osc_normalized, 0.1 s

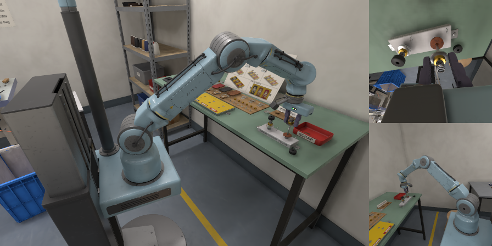R 672 -84 953, 0 0 -100, 20 -98 0, 33. Base. Camera 24 -607 1386, 29 81 -52, 93 -36 -3

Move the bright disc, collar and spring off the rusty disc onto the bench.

[-0.043, -0.011, 0.008, 0.000, 0.000, 0.000, 0.21, 0.000, 0.000, 0.000]
